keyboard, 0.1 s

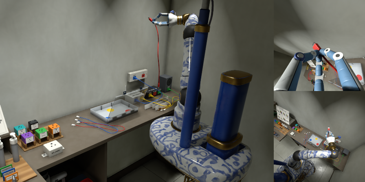R 124 145 1672, -98 12 14, 12 99 3, 0, tips 0 -8 146, 9 3 147, -6 2 147. Base. Camera 1556, 2 36 93, 100 -5 0

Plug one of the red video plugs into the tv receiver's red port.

> d8 f3 w4 e1 l1
